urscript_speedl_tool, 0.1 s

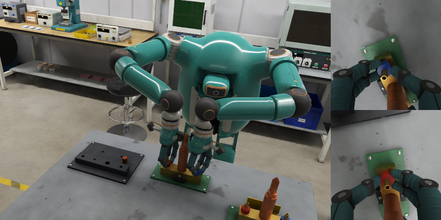R 45 620 784, -1 100 0, 43 1 90, 15, tips 0 -16 144, 12 16 146, -12 16 146. L 149 622 749, 0 100 1, -68 1 -73, 14, tips 0 16 144, 12 -16 145, -12 -15 145. Base. Camera 681, 3 47 88, 100 -6 0

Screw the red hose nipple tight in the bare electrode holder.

speedl(in_tool([0.000, 0.000, 0.000, -0.01, 0.01, 1.81]), a=5) # right
rq_move(255) # right
set_thumb([0.000, -0.010, 0.005]) # right
set_index([0.000, 0.000, 0.000]) # right
set_middle([0.000, 0.000, 0.000]) # right
speedl(in_tool([-0.005, 0.002, 0.000, -0.01, 0.00, 1.80]), a=5) # left
rq_move(255) # left
set_thumb([0.000, 0.000, 0.000]) # left
set_index([0.000, 0.000, 0.000]) # left
set_middle([0.000, 0.000, 0.000]) # left
set_base([0.000, 0.000, 0.00])
